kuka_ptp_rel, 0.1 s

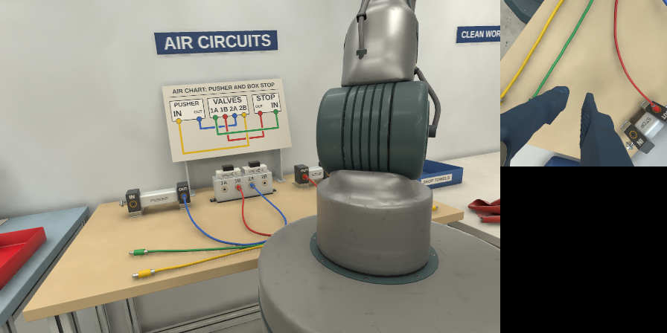R joints 33 30 118 33 30 -8, 481 -217 968, 23 17 -96, 77 57 29, 24. Torso joints 247. Base. Camera -332 178 1230, 97 -3 -24, -5 -100 -8

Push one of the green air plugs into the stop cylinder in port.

PTP_REL {A1 2.94, A2 0.35, A3 -0.13, A4 1.02, A5 -0.76, A6 0.55}
